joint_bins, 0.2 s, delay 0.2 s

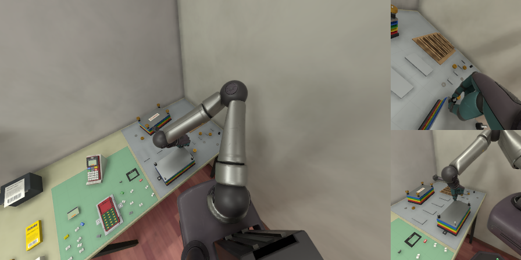R joints 21 63 68 120 87 -91 -27, 428 95 947, 0 0 -100, 50 -86 0, 2, tips 16 34 124, 16 58 125, 7 45 62, -11 43 56, -22 42 51. Torso joints 760. Base. Camera 14 133 1638, 58 -17 -80, -28 -96 0

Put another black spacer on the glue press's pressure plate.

128 128 128 128 128 128 128 0 128 126 129 128 129 129 128 128 128 128 128 128 128 128 128 128 128 128 128
